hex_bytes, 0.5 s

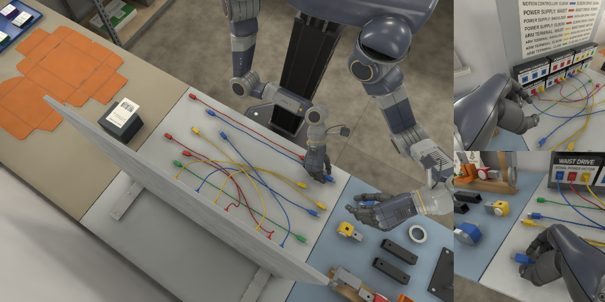R 336 1041 325, 50 80 -33, -54 0 -84, 12, tips 15 27 124, 15 66 125, 7 43 74, -10 40 66, -21 39 60. L 318 785 171, -50 79 35, 73 17 66, 12, tips 14 -28 124, 15 -66 126, 6 -43 74, -10 -40 66, -22 -39 60. Base. Camera 1056, -2 92 38, 100 3 0

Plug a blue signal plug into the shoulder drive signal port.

7FE8057FA800800800F288008567FE8027CA802800800800800800800800800800800800800800800800E15800800800800800800800800800800800800800800800800800800
